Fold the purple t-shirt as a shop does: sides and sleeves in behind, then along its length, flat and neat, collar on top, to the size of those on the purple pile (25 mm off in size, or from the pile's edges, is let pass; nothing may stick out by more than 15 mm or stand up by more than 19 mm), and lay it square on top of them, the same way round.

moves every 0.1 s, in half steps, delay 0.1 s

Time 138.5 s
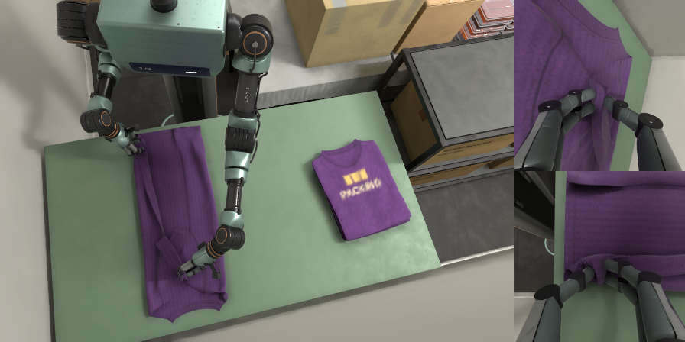C570 R415833392534594505527495404015t500484645i512515646m488516646e398786468 L465829277437567461437426474013t500516645i512485646m488485646e509779379

R499500508t500492500i500508500m500512500 L497492500t500508500i500492500m500492500
R499500508t500496500i500504500m500509500 L497492500t500503500i500496500m500496500
R499500508t500491500i500507500m500512500 L497492500t500507500i500492500m500492500
R499500508t500494500 L496494501t500503500i500496500m500496500
R497500510t500491501i500507500m500510500 L496494501t500506500i500494500m500494500
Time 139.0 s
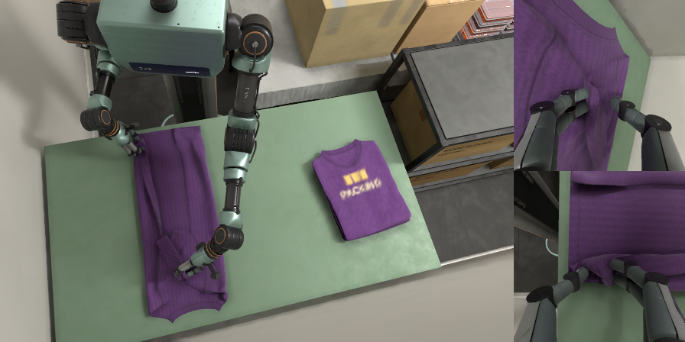C570 R415833394534594505527495404036t500474645i512524647m488529646e397785470 L464828277437567461437426474032t500525645i512476647m488476647e509778378

R497500510i500506500m500508500 L497494500
R499498508t500494501i500507500m500509500
R499498508t500496500i500506500m500507500
R499500508t500496500i500506500m500506500
R499500508t500496500i500504500m500499500
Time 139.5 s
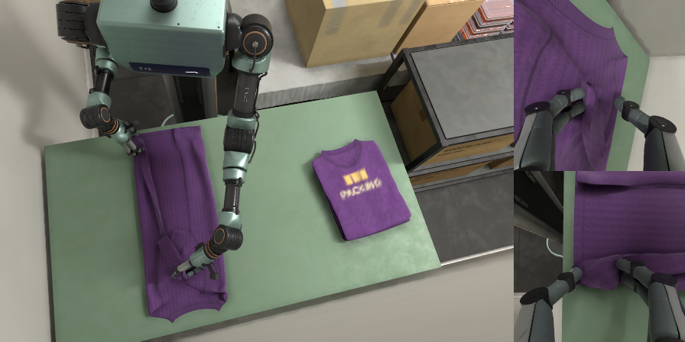C570 R414833396534594505527495404054t500466646i512533647m488540646e395784472 L464827277437567461437426474042t500530645i512471647m488471647e508778378

Rm500496501 L506496505
Rm500494501 L513496508
Rm500494500 L520496510
R501498502m500495500 L521496511
R500492500 L521496514
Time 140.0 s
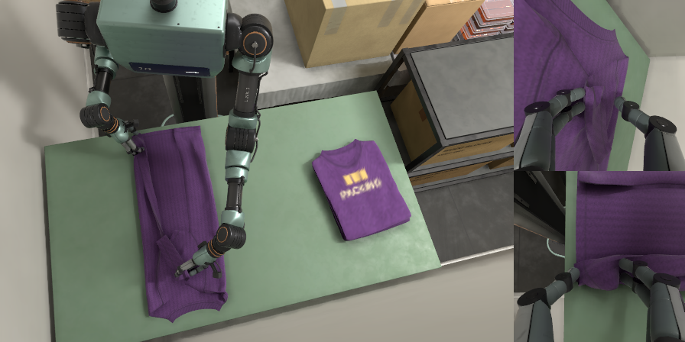C570 R414833396534594505527495404056t500463646i512536647m488536647e394783473 L467827278437567461437426475042t500530645i512471647m488471647e510780380

R498486501m500497500 L520494513
R496480501 L518492511500502500500
R496478501m500501500 L517490512498504497500
R494478499 L517488512494506492500
R492480499 L516486511493508488500
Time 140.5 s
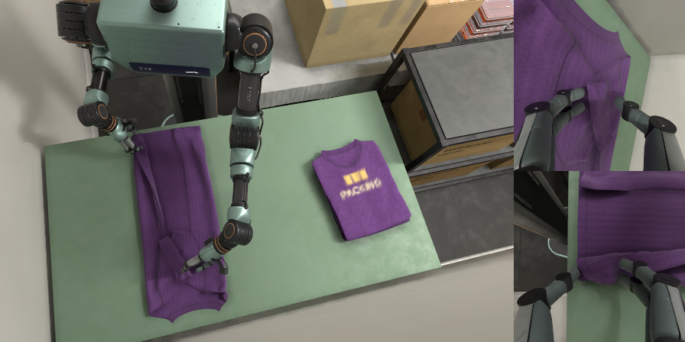C570 R413829396534594505527495404056t500463646i512536647m488535647e391784472 L472825281438568461435428477042t500530645i512471647m488471647e513782383

R486480498500500503500 L513486510491510484500
R485482496 L508484511488512481500
R482486496500500503500 L506484511489514478500
R481488495500500503500 L506484508489514478500
R481490495500500503500 L503486508490512483500
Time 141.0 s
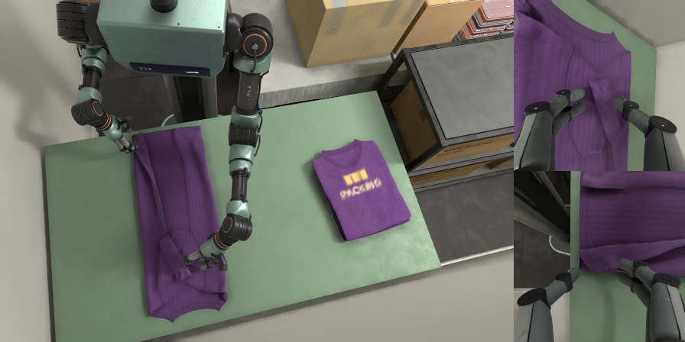C570 R410825395532595505527496404056t500463646i512536647m488535647e383783470 L475822283445574461423437490042t500530645i512471647m488471647e512783385

R484492495500500503500 L502488506491510484500
R492496499 L502492503494506489500
hold
hold
hold
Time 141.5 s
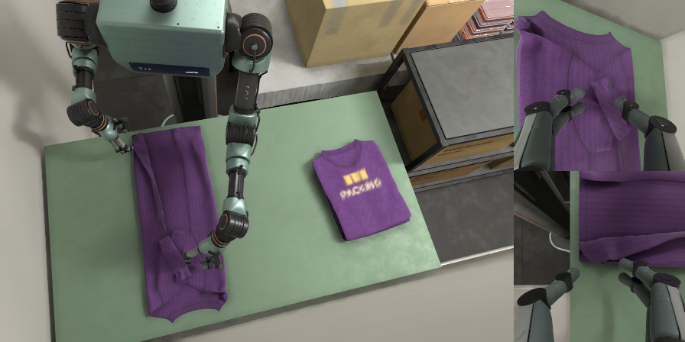C570 R407824394531595505527496404056t500463646i512536647m488535647e375782468 L475821284450577460417445498042t500530645i512471647m488471647e510784386

hold
R495500496498502501500 L500498503
R492502489498506504500
R490504483498508504500
R491504482501508504500 L501498502
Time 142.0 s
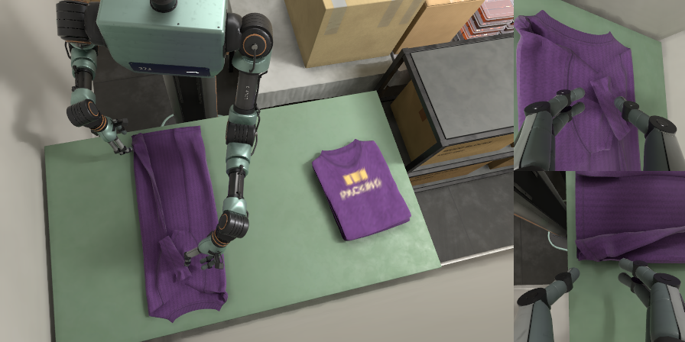C570 R405824392529596503524496403056t500463646i512536647m488535647e374783467 L475821284450577460417445498042t500530645i512471647m488471647e510784386

R492504483501508504500
R495506484499508506500t500501500
R495506484498508504500
R498508484500508503500
R499510486500508503500
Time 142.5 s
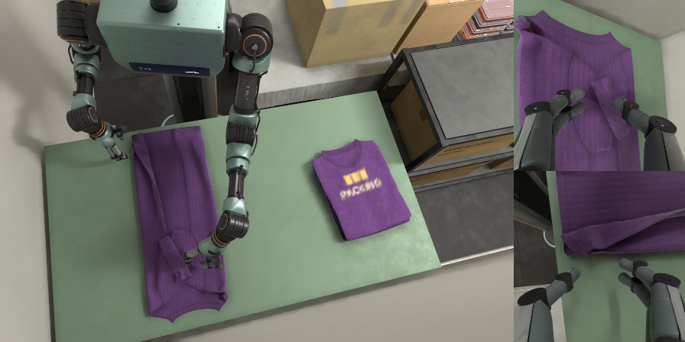C570 R404826387526597501517497401055t500463646i512536647m488535647e377785463 L475820284450577460417445498042t500530645i512471647m488471647e510784386

R499510486500508503500
R500510487500506503500
R504514489498506501500
R513518490498506501500
R520518493500506500500
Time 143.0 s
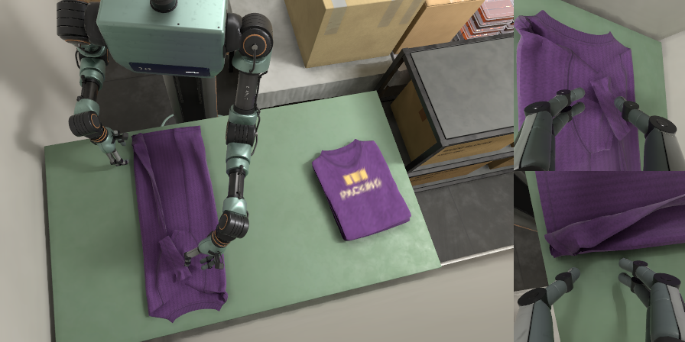C570 R404830383524597499511496401055t500463646i512536647m488535647e385788462 L475821284450577460417445498042t500530645i512471647m488471647e510784386

R523510497500506500500
R524504502
R524502509499504496500
R526500511500504493500
R525498513498504491500
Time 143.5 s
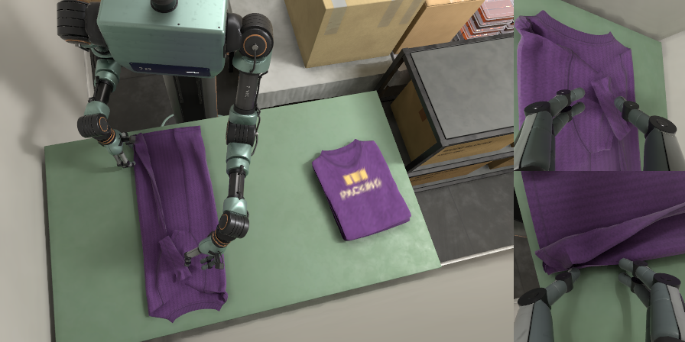C570 R410832383526596498507496400055t500463646i512536647m488535647e395789462 L475821284450577460417445498042t500530645i512471647m488471647e510784386

R529498515499504488500
R528498517499502488500
R528498517499500488500
R528498517499500488500
R526498515499500486500
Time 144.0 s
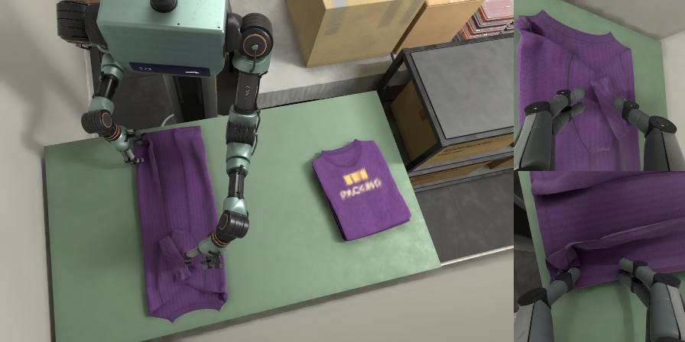C570 R418832387536593497504495400055t500463646i512536647m488535647e402786468 L475821284450577460417445498042t500530645i512471647m488471647e510784386

R523498517499500486500
R522498519499500486500
R525498519499500486500
R526498518498500487500
R525498519499500488500
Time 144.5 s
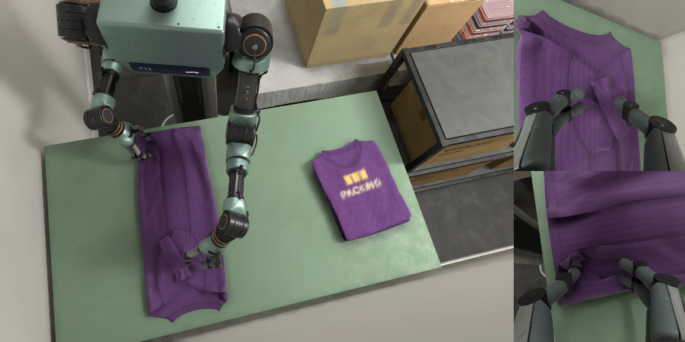C570 R425832391548588496504493400055t500463646i512536647m488536647e402783473 L475821284450577460417445498042t500530645i512471647m488471647e510784386

R525498519499500488500
R526498521499500488500
R526498521499500488500
R523498520499500488500
R520496517499500488500
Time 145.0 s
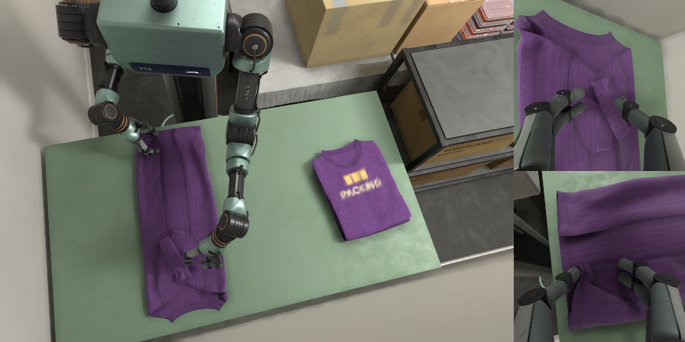C570 R432831396557582495503492400055t500463646i512536647m488536647e405780478 L475821284450577460417445498042t500530645i512471647m488471647e510784386

R519496515500500490500
R518498511500500490500
R516496508498500491500
R511494504500500493500
R510490503498500494500
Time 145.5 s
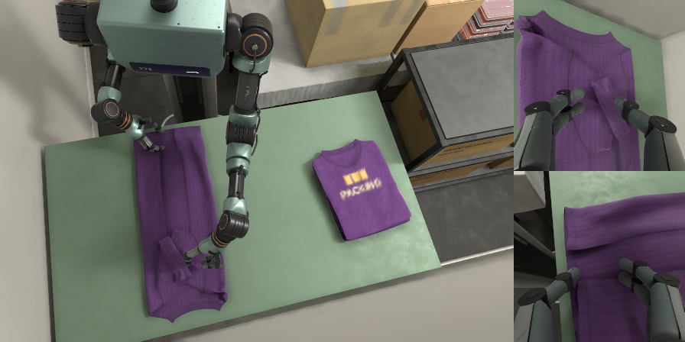C570 R436830398563577494502491400055t500463646i512536647m488536647e406778481 L475821284450577460417445498042t500530645i512471647m488471647e510784386

R510486500498500494500
R509482498498502494500
R508480497496502495500
R506482498496500495500
R503484498496500495500
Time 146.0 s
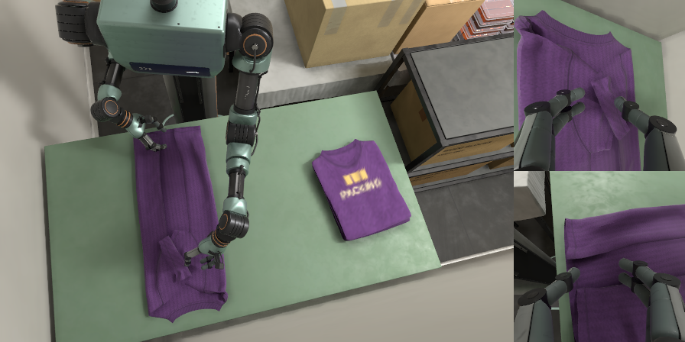C570 R438826398567574492501489401055t500463646i512536647m488536647e407777481 L475821284450577460417445498042t500530645i512471647m488471647e510784386

R502488499
hold
hold
hold
R503504498499498498500t500503499i500498499m500498499
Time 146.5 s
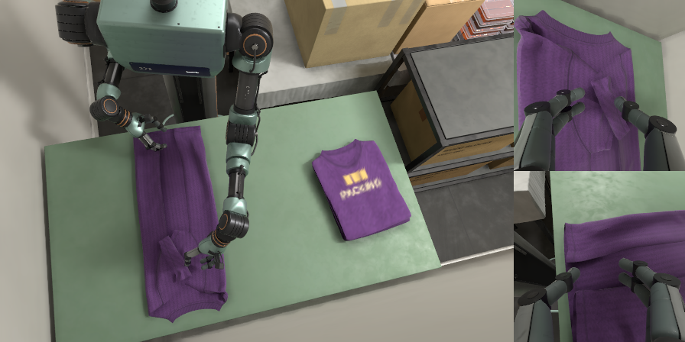C570 R439825397568573491501488401055t500463646i512536647m488536647e407777481 L475821284450577460417445498042t500530645i512471647m488471647e510784386

R506506495498496497500t500506499i500496499m500495499
R508508491498494497500t500501500i500499500m500499500
R508508491496494495500t500504499i500497500m500497500
R508512491496494495500t500503500m500498500
R510514493496494498500t500505500i500495500m500495500
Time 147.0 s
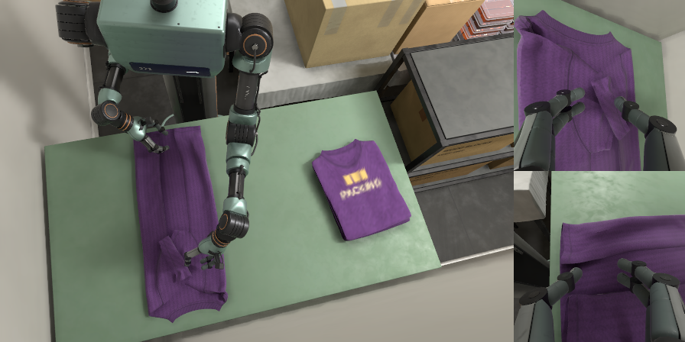C570 R441827395570571493505485401047t500468645i512533646m488532646e407780478 L475821284450577460417445498042t500530645i512471647m488471647e510784386

R508514494498496497500m500495500
R506514495t500504500i500496500
R503516498499498498500i500496500m500496500
R503518500t500503500i500498500m500499500
R501516502t500501500i500498500m500498500
